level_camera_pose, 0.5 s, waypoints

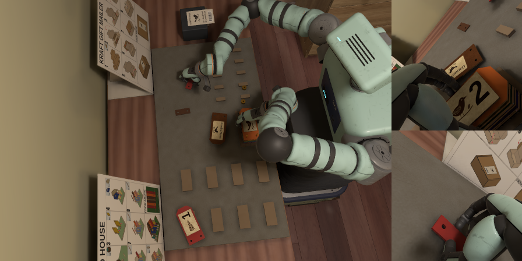R -81 1227 675, -1 100 0, -94 -1 34, 11, tips 14 22 91, 15 54 92, 6 37 55. L 147 1186 479, -1 100 -2, 99 2 11, 59, tips 13 -3 104, 18 -74 105, 3 -75 105. Base. Camera 1248, -4 93 35, 100 5 0
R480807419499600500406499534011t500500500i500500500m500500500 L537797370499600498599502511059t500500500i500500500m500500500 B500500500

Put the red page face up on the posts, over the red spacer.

R486801412499600500401499514000t500503498i501495498m500501498 L536789369499600498599502511071t500506500i500493500m500494500
